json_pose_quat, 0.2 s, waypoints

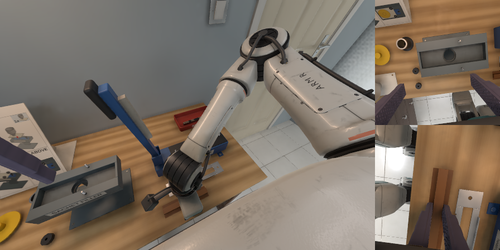R 242 -66 17, 0 0 -100, 100 -1 0, 19. L 340 250 271, 0 0 -100, 0 -100 0, 128. Base. Head -24 47. Camera 143 -32 518, 62 -28 -73, -41 -91 0
{"right": {"position": [0.242, -0.066, 0.017], "rotation": [0.000, 0.711, 0.703, 0.000], "gripper": 0.019}, "left": {"position": [0.340, 0.250, 0.271], "rotation": [0.000, 1.000, 0.000, 0.000], "gripper": 0.128}, "base": [0.000, 0.000, 0.000], "head": [-0.418, 0.822]}

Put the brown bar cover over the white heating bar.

{"right": {"rotation": [0.000, 0.711, 0.703, 0.001], "gripper": 0.012}, "head": [-0.420, 0.820]}
